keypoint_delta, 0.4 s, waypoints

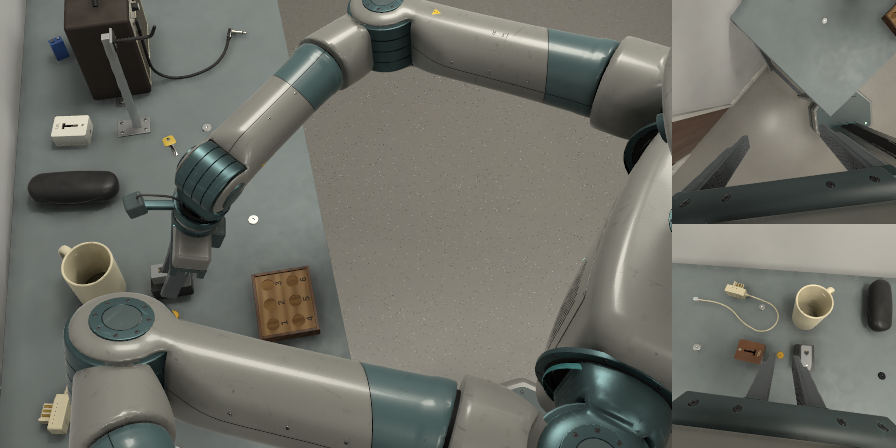R -263 980 533, -37 93 -5, -9 2 100, 30. L -67 811 -17, 0 100 0, 47 0 88, 128. Base. Camera 1909, -1 84 54, 100 1 0

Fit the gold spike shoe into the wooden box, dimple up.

R490575490487493494478491493 L500500501500500499500500499 B500500500
